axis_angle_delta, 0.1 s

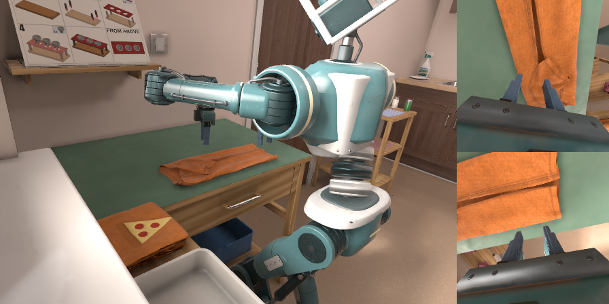R 335 -66 97, -1 0 -100, -2 -100 0, 42. L 452 147 105, 0 1 -100, -91 42 1, 42. Base. Camera -417 781 516, 69 -60 -39, -63 -77 7

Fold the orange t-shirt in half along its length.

right position: -0.1 -0.7 -0.6
left position: 1.0 -3.5 0.3; rotation: 0.00 0.00 -1.00 9.0
base: 0.0 0.0 0.0
